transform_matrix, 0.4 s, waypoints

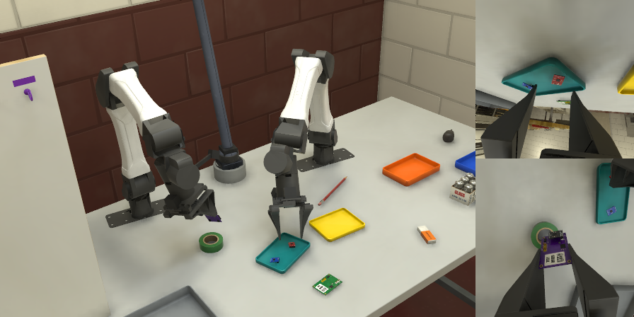R 295 -177 107, 12 27 -96, 79 55 25, 39. L 389 3 33, 58 -22 -79, 35 94 0, 51. Camera 1344 -500 875, -81 32 -49, 40 91 -6
right matrix: -0.595 0.794 0.123 0.295 0.791 0.551 0.265 -0.177 0.143 0.255 -0.956 0.107; gripper: 0.039
left matrix: -0.738 0.348 0.578 0.389 0.271 0.937 -0.219 0.003 -0.618 -0.005 -0.786 0.033; gripper: 0.051

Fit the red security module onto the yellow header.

right matrix: -0.610 0.783 0.122 0.292 0.783 0.574 0.239 -0.177 0.117 0.241 -0.963 0.105; gripper: 0.029
left matrix: -0.732 0.348 0.585 0.391 0.266 0.937 -0.226 0.001 -0.627 -0.010 -0.779 0.034; gripper: 0.041
